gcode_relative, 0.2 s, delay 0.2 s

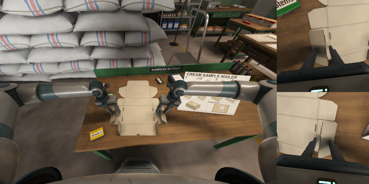R 488 -165 44, 0 22 -97, 0 -97 -22, 51. L 486 169 44, 0 -22 -97, 1 -97 22, 50. Base. Head 0 49. Camera 134 0 674, 66 0 -75, 0 -100 0

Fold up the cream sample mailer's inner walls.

T1 G91 G1 X-0.1 Y-2.7 Z-16.2 A-1.3 B0.1 C0.0 S55.0
T2 G91 G1 X0.2 Y2.6 Z-16.4 A1.3 B-0.1 C0.0 S54.8
